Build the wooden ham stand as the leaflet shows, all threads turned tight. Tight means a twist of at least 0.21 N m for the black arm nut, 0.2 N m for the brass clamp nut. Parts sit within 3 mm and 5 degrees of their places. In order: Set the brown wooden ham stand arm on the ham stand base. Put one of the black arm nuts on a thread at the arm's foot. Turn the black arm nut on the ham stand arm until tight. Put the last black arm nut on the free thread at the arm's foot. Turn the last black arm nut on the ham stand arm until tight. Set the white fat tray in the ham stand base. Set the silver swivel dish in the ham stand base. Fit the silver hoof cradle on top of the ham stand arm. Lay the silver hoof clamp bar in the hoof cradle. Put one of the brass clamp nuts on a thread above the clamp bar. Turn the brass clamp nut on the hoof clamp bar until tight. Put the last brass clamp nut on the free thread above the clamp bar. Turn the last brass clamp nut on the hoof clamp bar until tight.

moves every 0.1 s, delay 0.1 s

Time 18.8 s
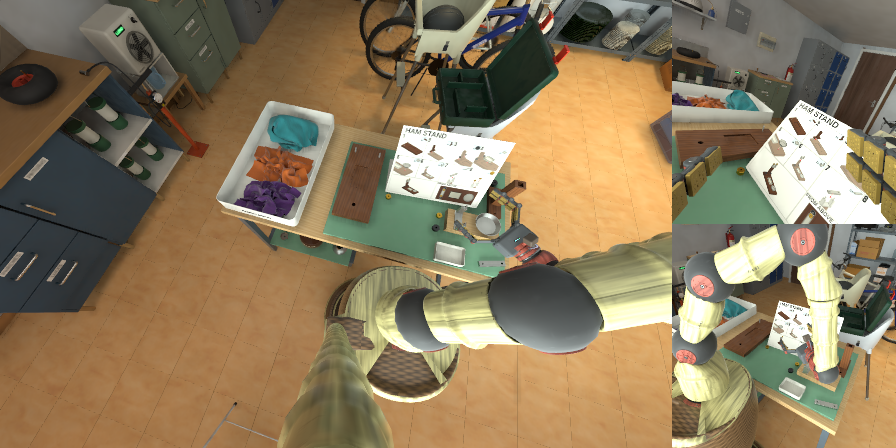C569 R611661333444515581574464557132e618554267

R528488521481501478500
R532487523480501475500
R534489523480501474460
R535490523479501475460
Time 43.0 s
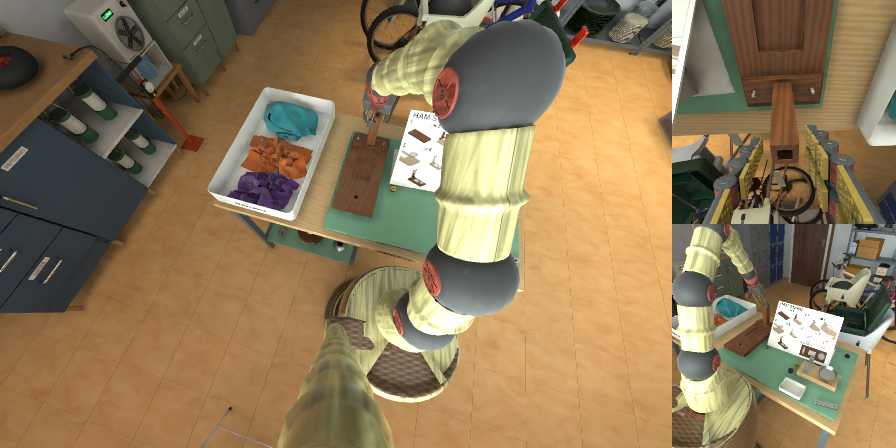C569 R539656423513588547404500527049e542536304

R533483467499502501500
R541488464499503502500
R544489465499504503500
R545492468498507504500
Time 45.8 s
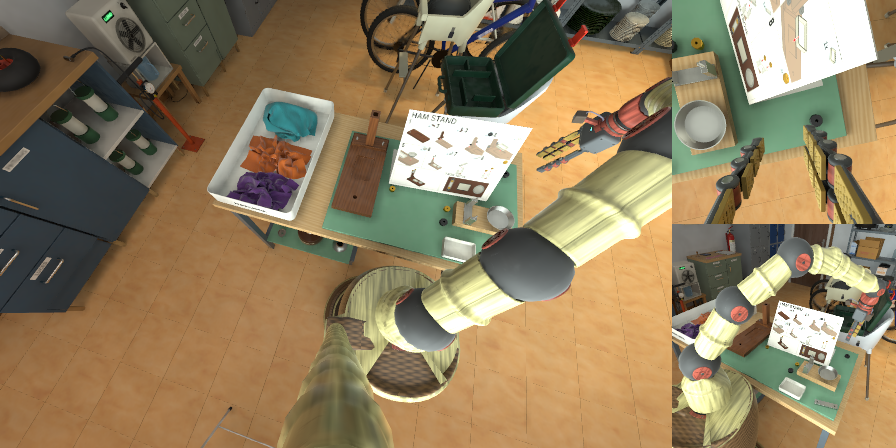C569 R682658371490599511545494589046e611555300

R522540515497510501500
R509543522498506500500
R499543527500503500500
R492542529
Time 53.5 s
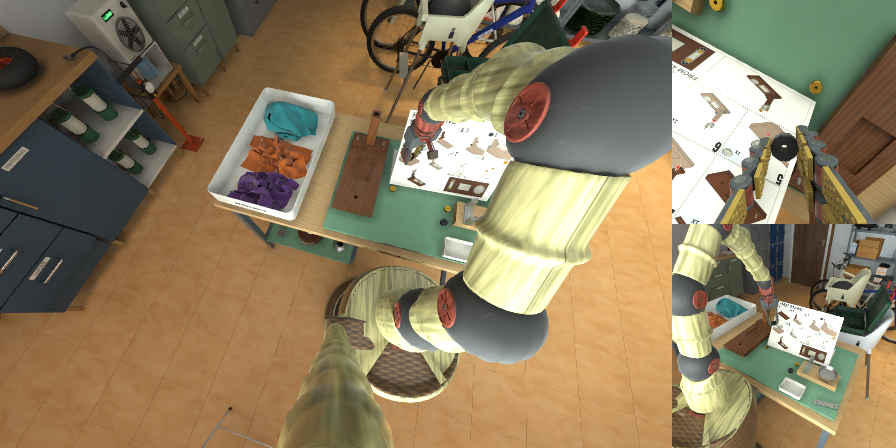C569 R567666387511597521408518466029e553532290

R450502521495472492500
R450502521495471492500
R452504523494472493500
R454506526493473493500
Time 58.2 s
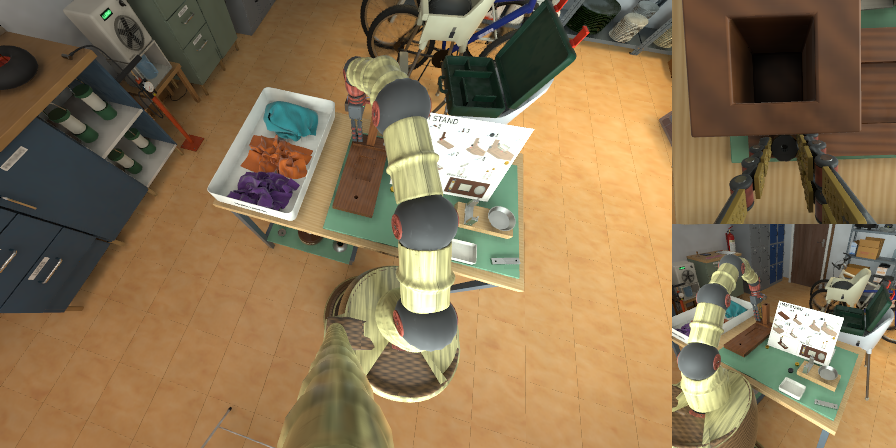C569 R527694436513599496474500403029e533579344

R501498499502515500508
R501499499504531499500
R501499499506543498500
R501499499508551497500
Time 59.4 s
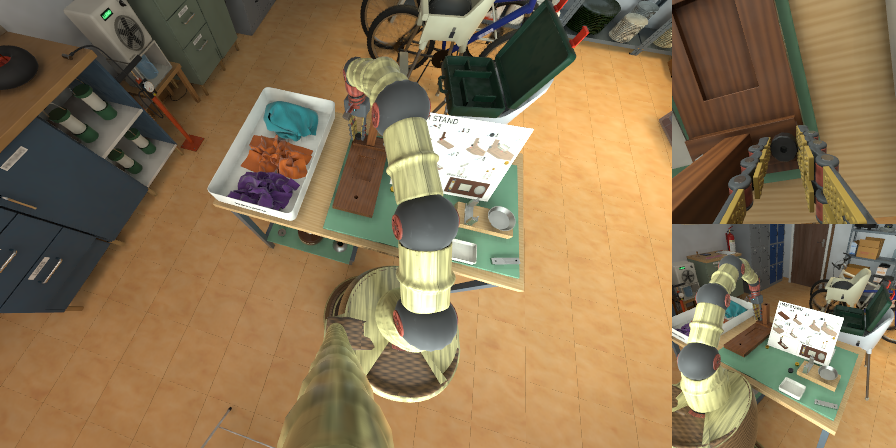C569 R526694436513599496418513555030e533580344

R502498500508556498500
R502498500508556498500
R502498500508556498500
R502497500508556498500
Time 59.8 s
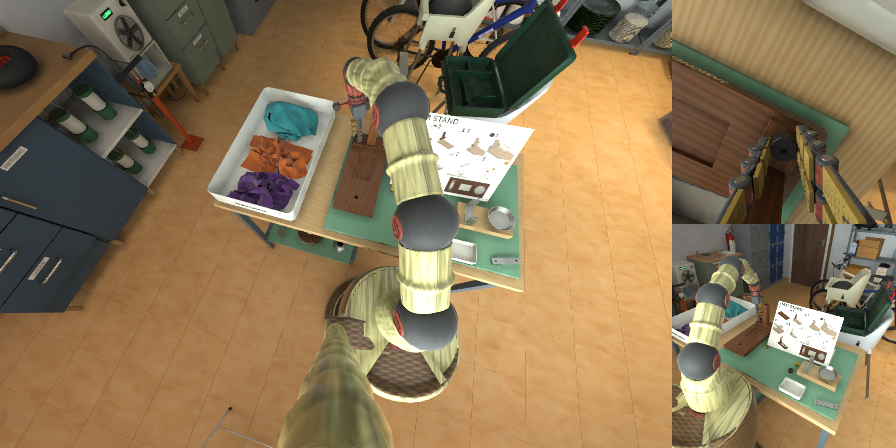C569 R526694436513599496489506599030e533580344

R502497500508557497500
R502497500508555497500
R502497500508547497500
R502496499506537498510
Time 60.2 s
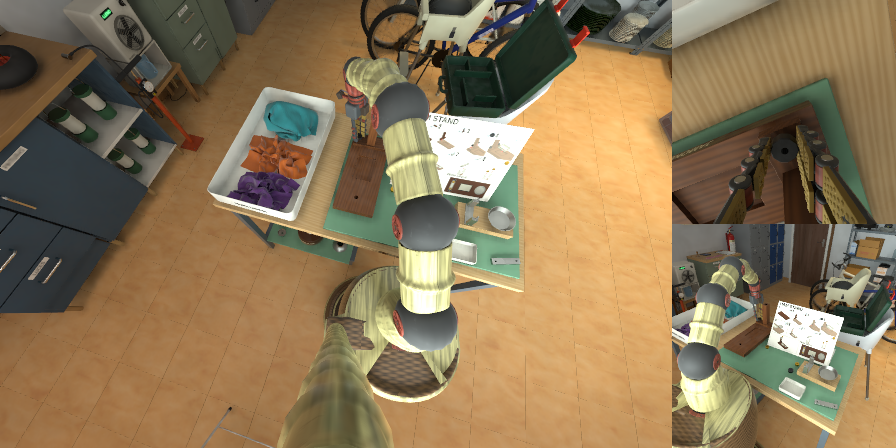C569 R526695436513599495566495575029e533581344

R502497499504521499509
R502497499501505499500
R502497499499486500500
R501497499497470501500
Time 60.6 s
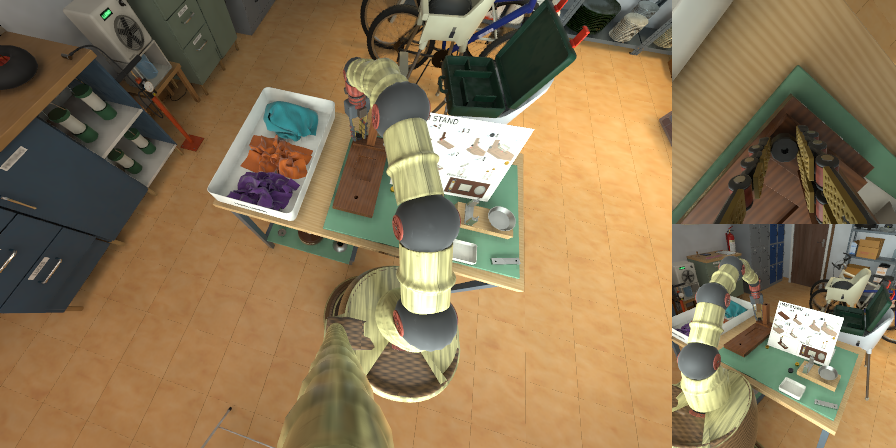C569 R526694436513599496587490548032e533581344

R501498499495456501500
R500498499493447501500
R500498498492444502500
R501498498492443502500
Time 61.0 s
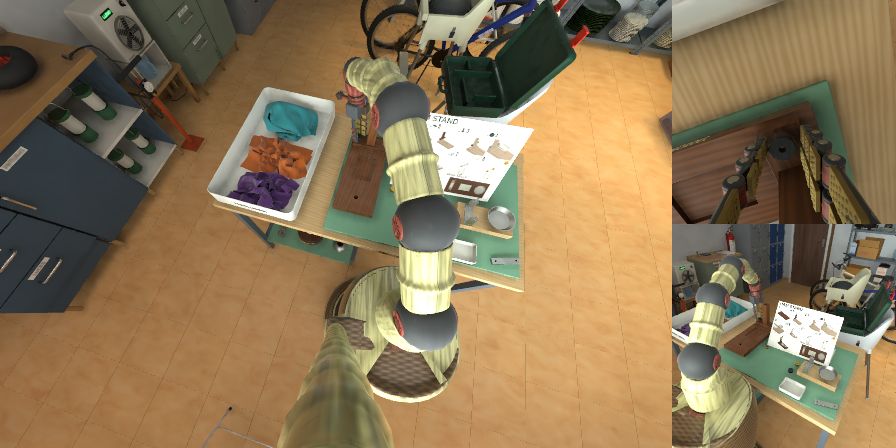C569 R526694436514599496544497590039e533580344

R502498499493443502500
R501498499493443502500
R501498498493443502500
R501498498492443502500
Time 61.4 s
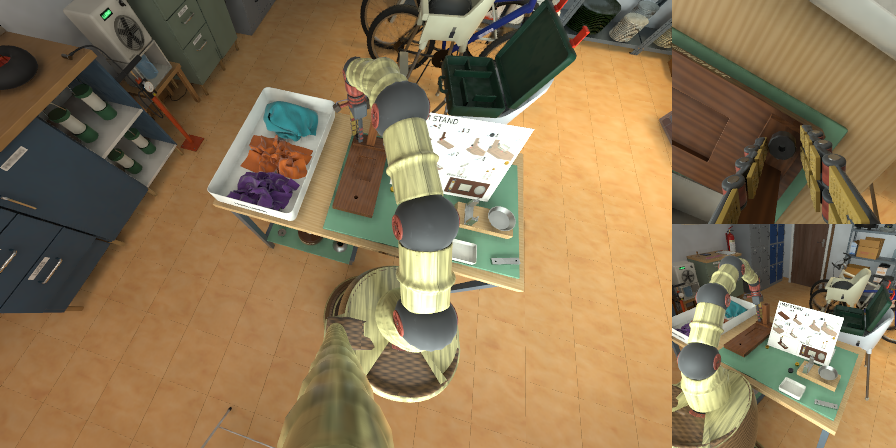C569 R526694436514599497461509592039e533580344

R501498499492443502500
R501498499492443502500
R501498498493443502500
R501497498493443502500
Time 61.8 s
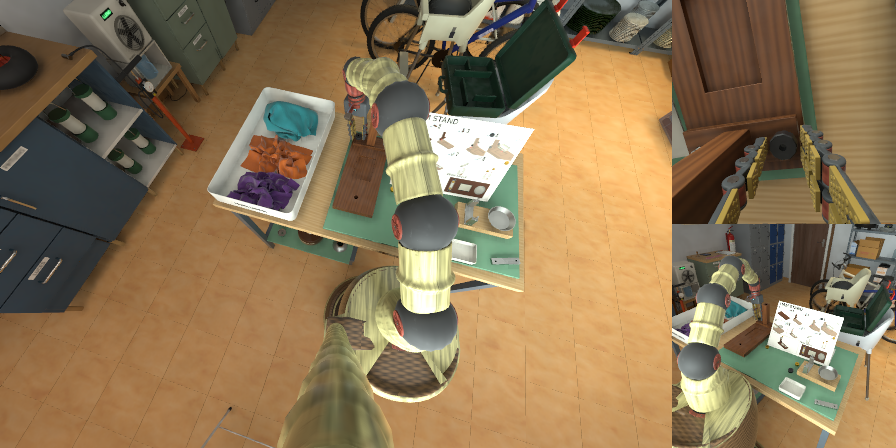C569 R526694436514599496405514529039e533580344

R501497499493443502500
R501498499492443502500
R501498499492443502500
R501498499493443502500
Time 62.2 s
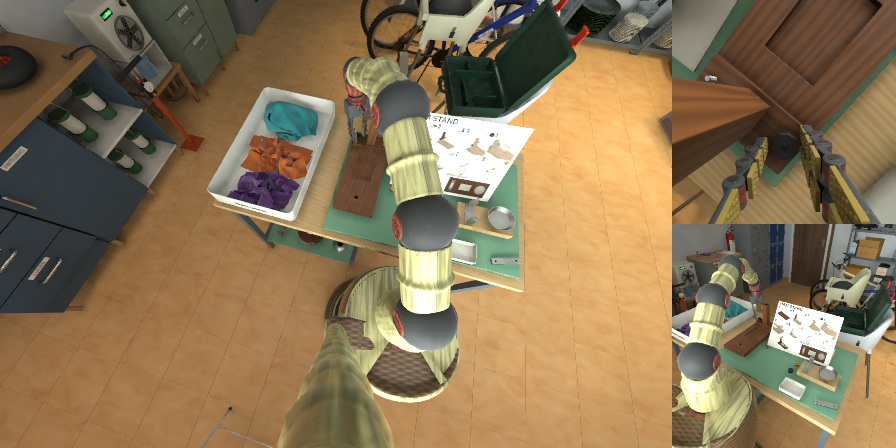C569 R526694436514599496417509445039e533580344

R501498498493443502500
R501498498492443502500
R501498499492443502500
R501498499493443502500
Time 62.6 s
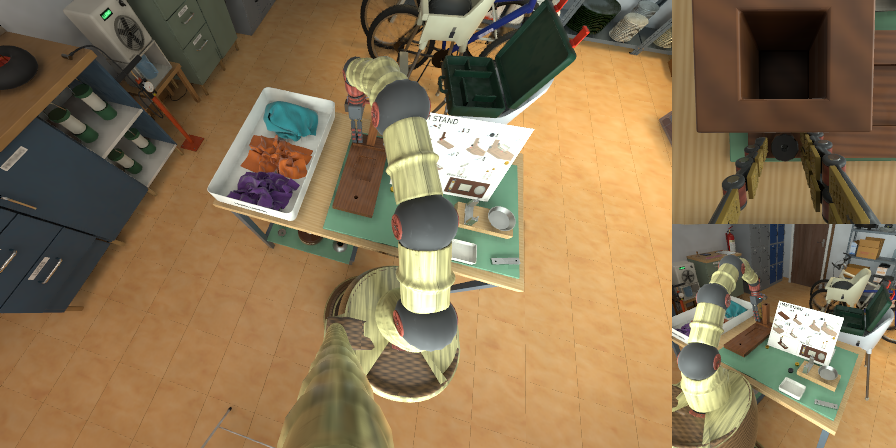C569 R526694436514599496487498401039e533580344

R501498499493443502500
R501497498493443502500
R501498498492443502500
R501498499493444502500
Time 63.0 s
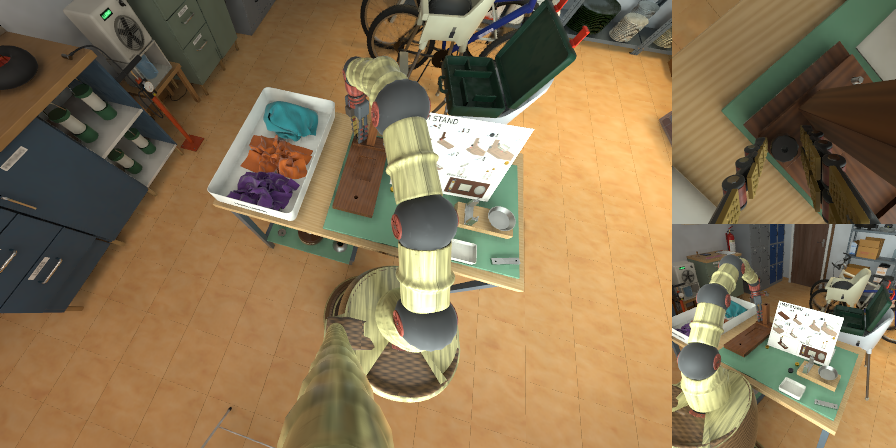C569 R526694436514599496567488427039e533579344

R500498499494452502500
R501498498495463502489
R501498498497479501500
hold
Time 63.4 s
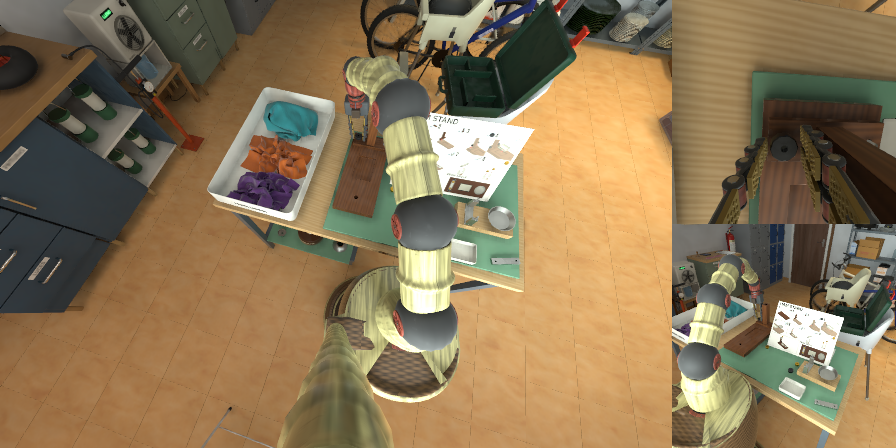C569 R526694436514599496599486490039e533579344

hold
hold
R501498499
hold
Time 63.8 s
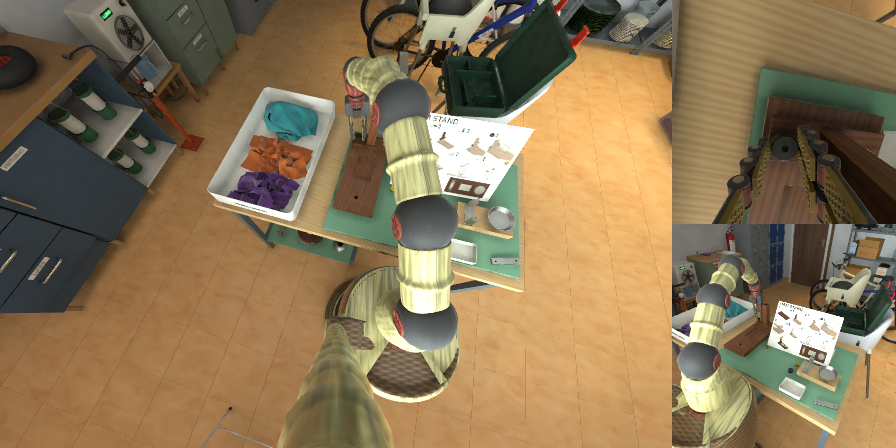C569 R526694436513599496599486496031e533579344

R502498499500500500496
hold
hold
R502498499502515499500
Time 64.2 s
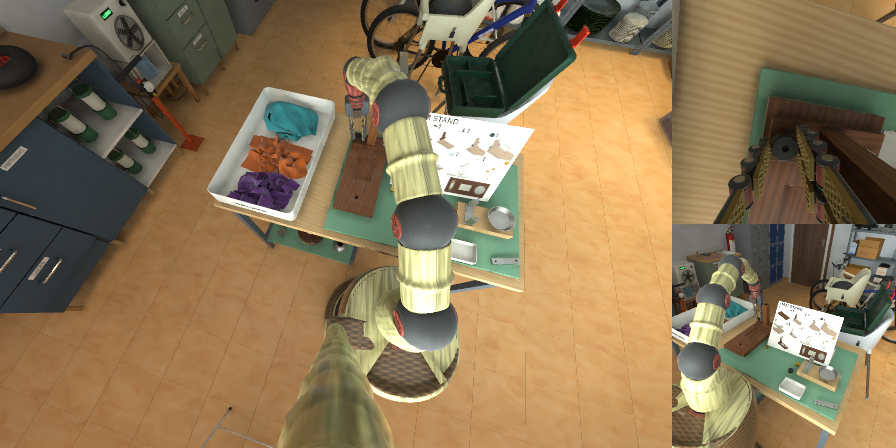C569 R526694436513599496599487496030e533579344

R502498499504531499500
R502498499506544498500
R502498499507553497500
R502498499508557497500
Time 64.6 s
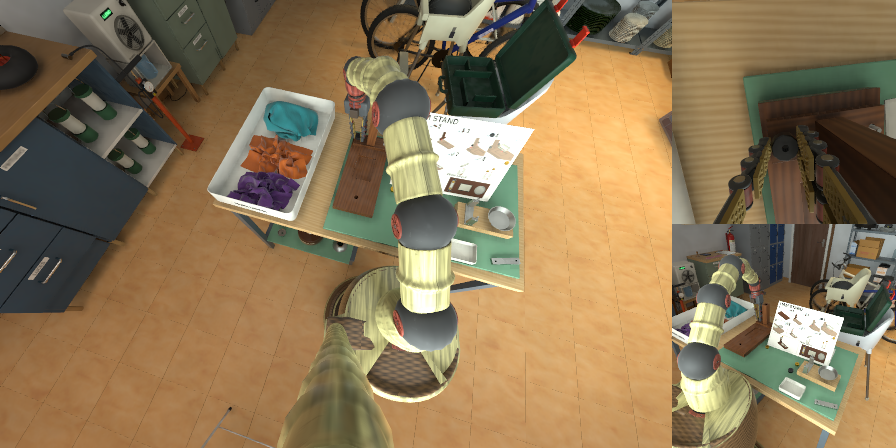C569 R526694436513599496589487457030e533580344

R502498499508558498500
R502497499508558498500
R502497499508558498500
R502497499508558498500
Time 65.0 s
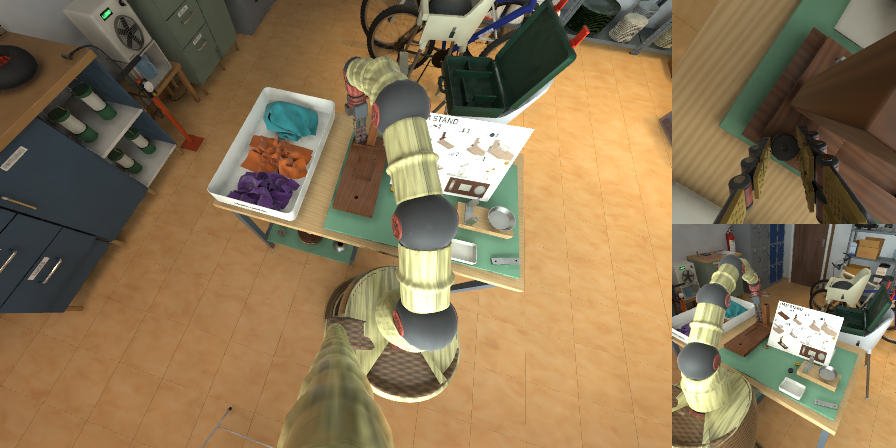C569 R526694436513599496526493404030e533580344

R501497499508558498500
R501498499508557498500
R501498499508557497500
R501498499508557497500
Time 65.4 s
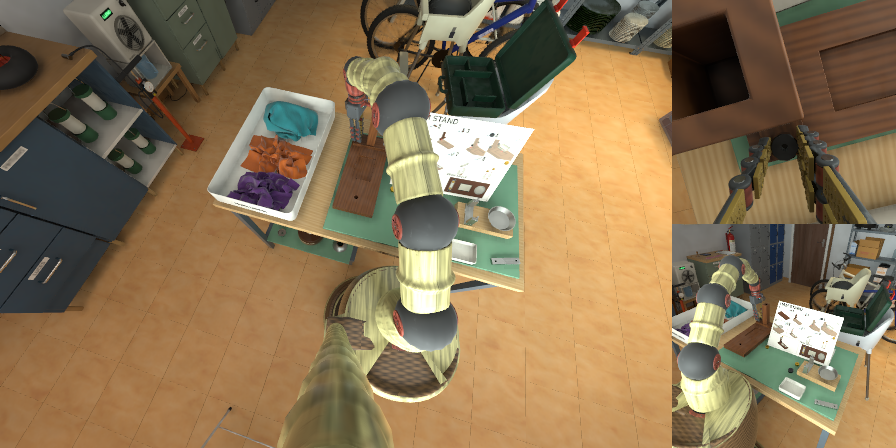C569 R526694436513599496443504418030e533580344

R501498499508557498500
R501498499509557498500
R501498499508557497500
R501498499508557497500
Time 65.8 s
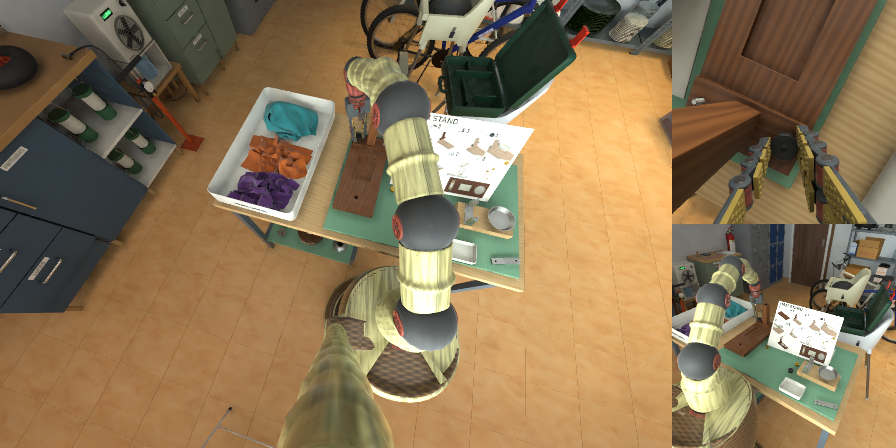C569 R526694436513599496401512491030e533580344

R501498500508558497500
R501498500508558498500
R501498500508557498500
R501497500508557498500
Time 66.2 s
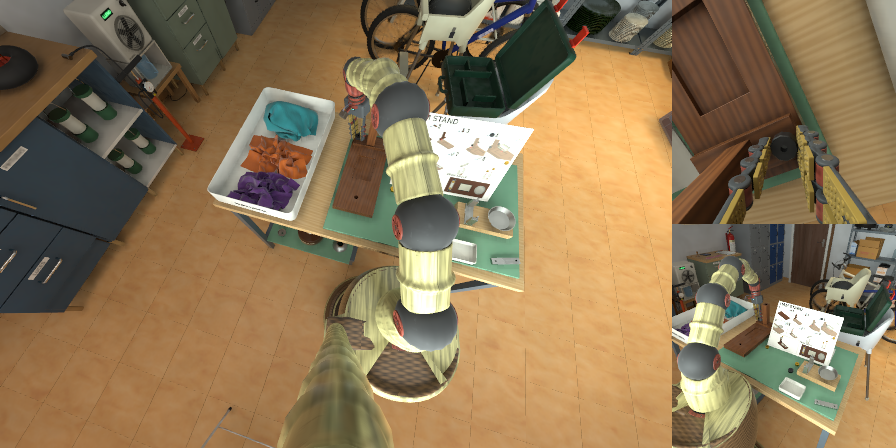C569 R526694436513599495430513571030e533581344

R501497500509557497500
R502497500509557497500
R502497500509557498500
R502497500509557498500
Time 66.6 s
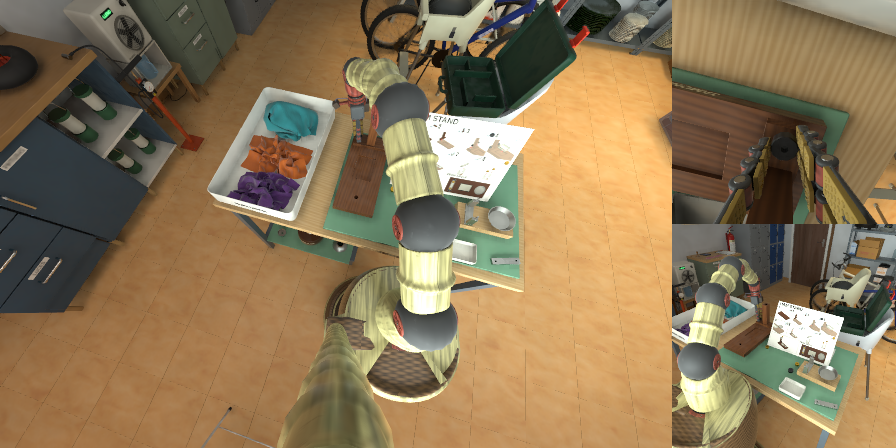C569 R526694436514599496509503600030e533581344

R502497500508556498500
R502497500507548498500
R502497500506537498510
R502497500504521498508
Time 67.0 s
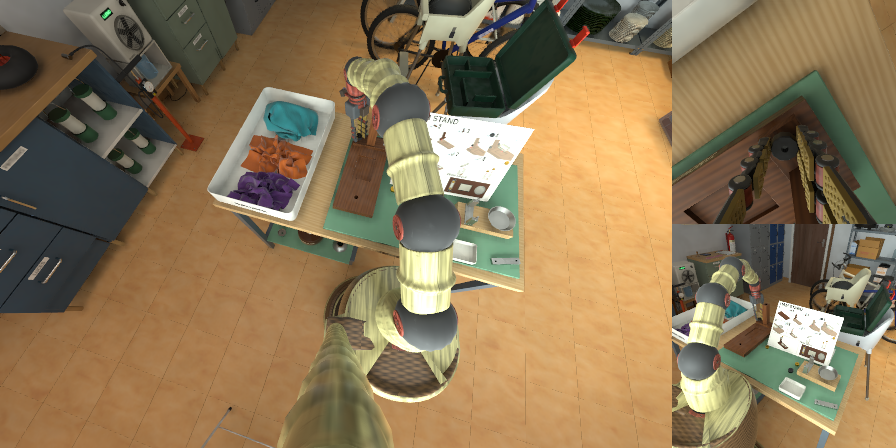C569 R526694436512599495578494563030e534581344

R502497500502505498500
R502497500499486499500
R502497500497470500500
R501498498495456501500
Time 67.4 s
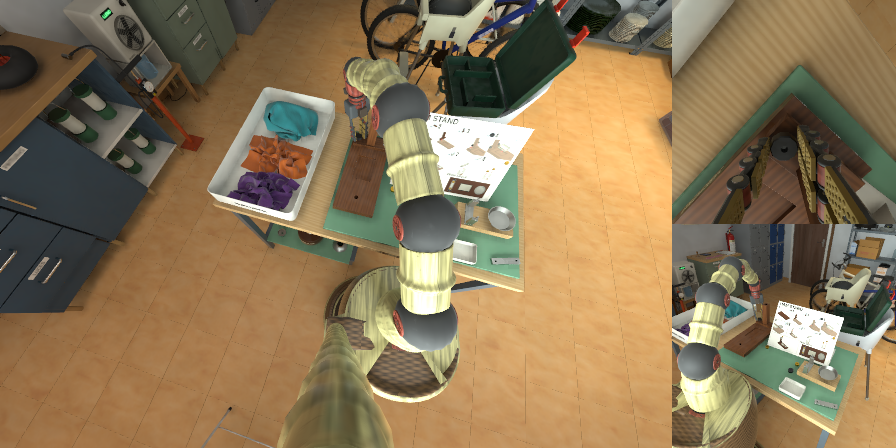C569 R527694436513599496583491554035e533581344

R500499497493447502500
R501498498493444502500
R501498499493443502500
R501498499492443502500
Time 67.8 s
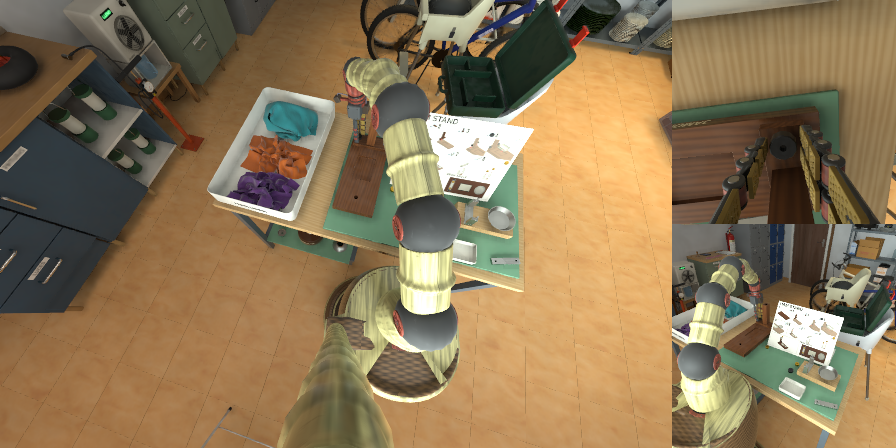C569 R526694436514599496525500597038e533580343

R501498499492443502500
R501498499493443502500
R501498498493443502500
R501498498492443502500
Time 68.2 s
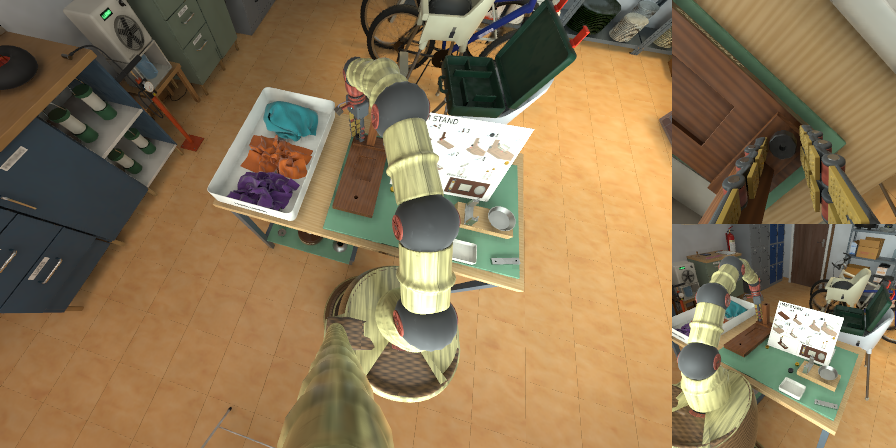C569 R526694436514599496443511581038e533580343

R501498499492443502500
R501498499493443502500
R501498498493443502500
R501498498492443502500
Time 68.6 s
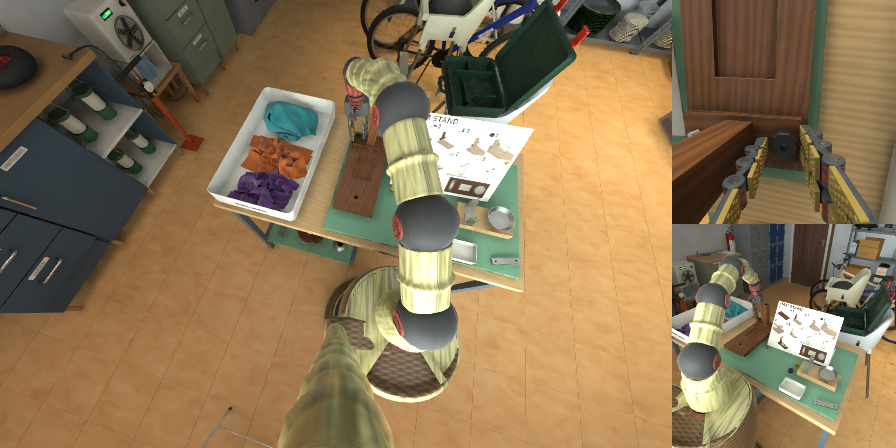C569 R526694436514599497401514508038e533580343

R501498499492443502500
R501499499493443502500
R501498499493443502500
R501497498492443502500
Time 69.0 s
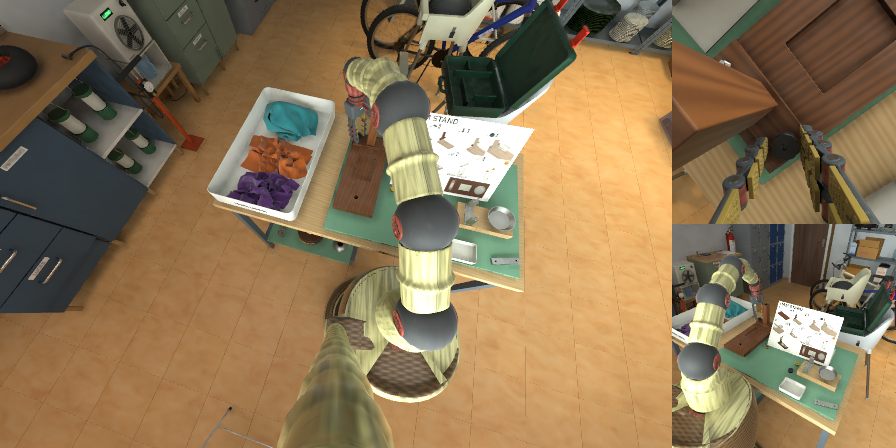C569 R527694436514599496430507429038e533580344

R501497499492443502500
R501498499493443502500
R501498499493443502500
R500498498493443502500
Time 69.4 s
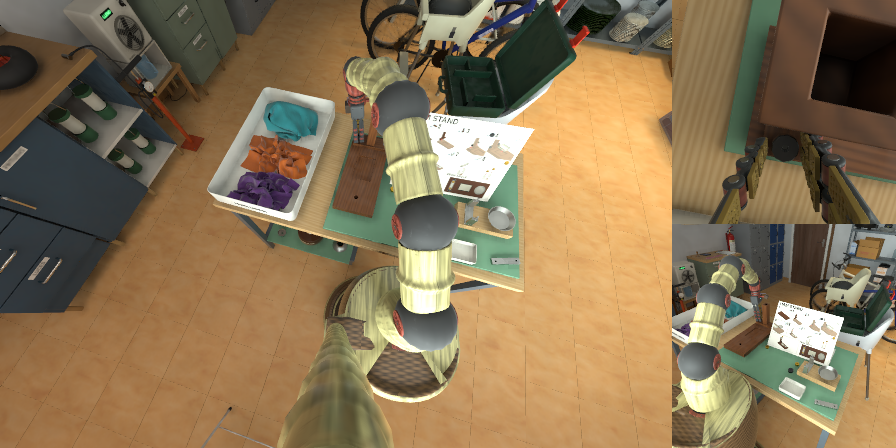C569 R527694436514599496508495400038e533580344

R500498498493443502500
R501498499492443502500
R501498499492444502500
R501499499494452502500
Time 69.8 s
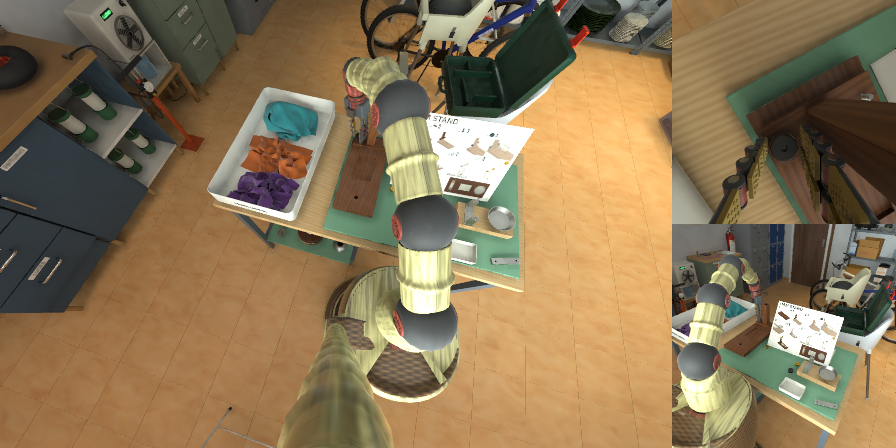C569 R526694436514599496581486443038e533580344

R501498498495463502489
R501497498497479501500
hold
hold
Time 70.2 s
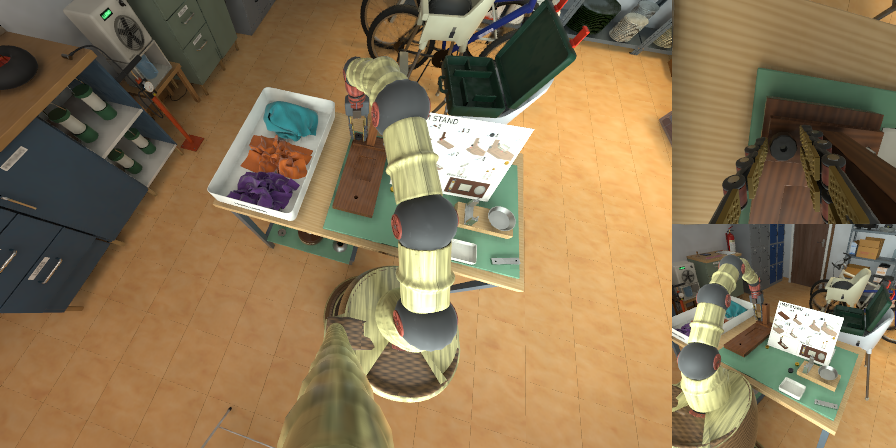C569 R526694436514599496599486495038e533580344

hold
hold
hold
hold
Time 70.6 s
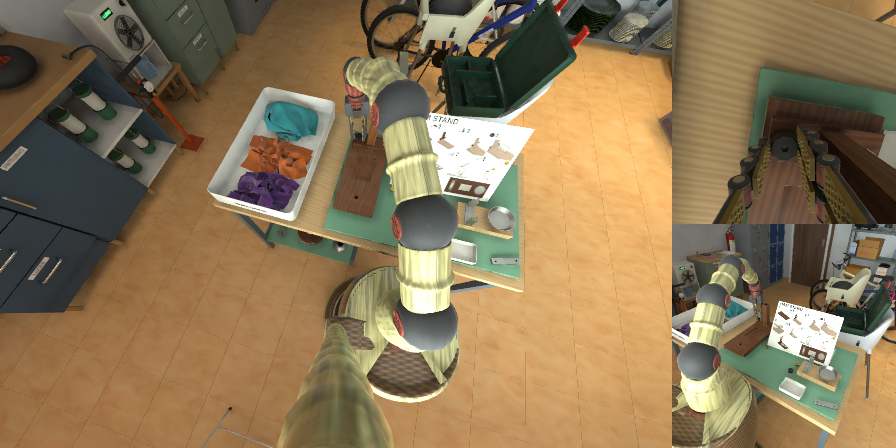C569 R526694436514599496599486496031e533580344

R502498499500500500495
hold
hold
R502498499502514499500
R502498499505531499500
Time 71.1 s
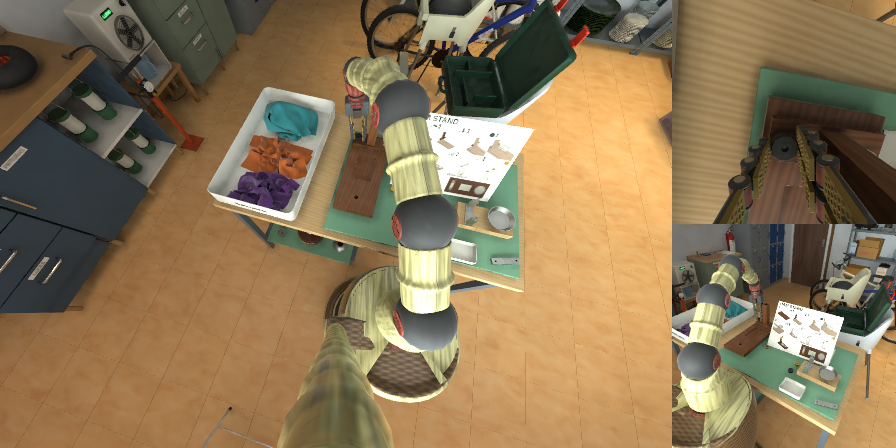C569 R526694436513599496599487493030e533580344

R502498499506544498500
R502498499507553498500
R502498499508557497500
R502498499508558497500
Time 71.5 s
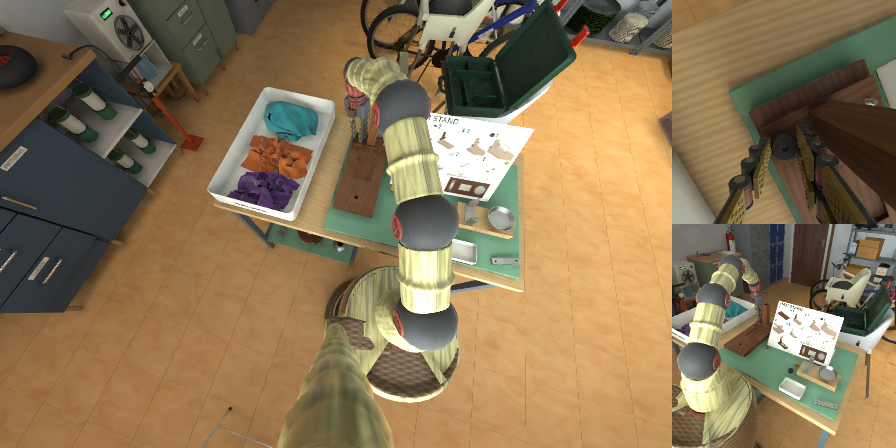C569 R526694436513599496571488431030e533580344

R502497499508558498500
R503497499508558498500
R503497499508558498500
R502497499508558498500
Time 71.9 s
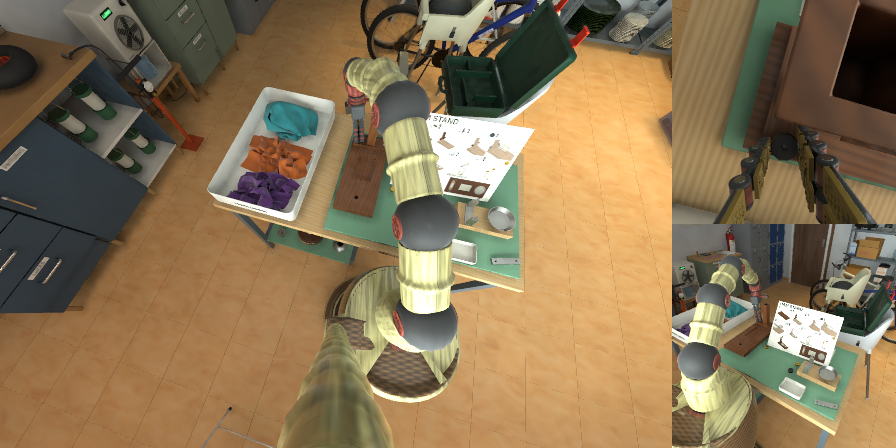C569 R526695436513599496494497400030e533580344

R502497499508558497500
R502497499508558497500
R502497499508558497500
R502497498508558497500
